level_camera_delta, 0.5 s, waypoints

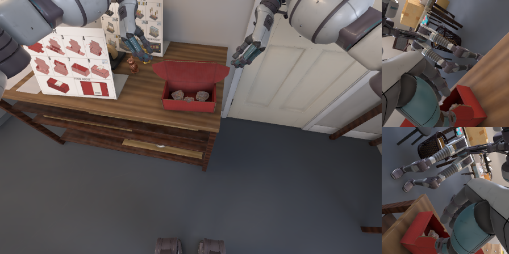R 187 356 555, -54 84 9, -8 6 -99, 30, tips 21 33 153, 30 83 155, 6 83 154. L -179 352 589, 45 89 0, 9 -4 100, 31, tips 22 -32 153, 29 -83 154, 5 -83 154. Base. Camera 1344, 0 84 54, 100 0 0

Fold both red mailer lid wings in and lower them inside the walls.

R467550505502490499501t500499501m500499500 L525551493502506500499t500500500i501500500 B500500500
